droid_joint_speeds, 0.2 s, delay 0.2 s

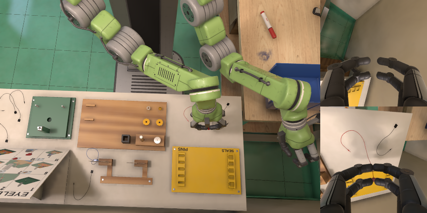R joints -54 15 41 61 43 -124 6, 417 255 92, 18 22 -96, -3 98 22, 0, tips 18 -7 130, 18 6 130, -18 9 131, -18 -10 131. L joints 35 1 34 98 35 -110 -157, 529 513 172, 56 39 -73, 71 23 66, 13, tips 18 14 131, 18 -14 131, -18 -14 131, -18 14 131. Torso joints 722. Base. Camera 595 89 976, -26 -1 -97, -3 100 0

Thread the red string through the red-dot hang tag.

[0.12, -0.52, 0.15, 0.99, -0.01, 0.01, -0.10, 1.00, 0.000, 0.000, 0.000, 0.000, 0.000, 0.000, 0.000, 0.000, 0.000, 0.000, 0.000, 0.000, 0.00, -0.07, 0.16, -0.10, -0.01, 0.02, -0.01, 0.90, 0.000, 0.000, 0.000, 0.000, 0.000, 0.000, 0.000, 0.000, 0.000, 0.000, 0.000, 0.000, -0.007, 0.000, 0.000, 0.00]
